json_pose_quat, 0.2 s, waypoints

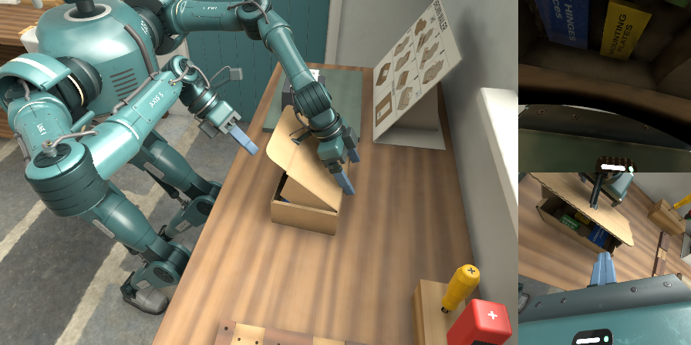R 447 -103 919, 68 4 -73, 58 -65 50, 0. L 655 -10 823, 49 3 -87, -5 100 1, 100. Base. Camera 688 -669 1430, -27 67 -69, 94 34 -4
{"right": {"position": [0.447, -0.103, 0.919], "rotation": [0.137, 0.842, 0.398, 0.338], "gripper": 0.000}, "left": {"position": [0.655, -0.010, 0.823], "rotation": [0.254, -0.023, 0.967, 0.010], "gripper": 0.100}, "base": [0.000, 0.000, 0.000]}

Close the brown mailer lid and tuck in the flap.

{"right": {"position": [0.454, -0.067, 0.954], "rotation": [0.189, 0.720, 0.619, 0.250]}, "left": {"position": [0.655, -0.010, 0.824], "rotation": [0.255, -0.023, 0.967, 0.009]}}
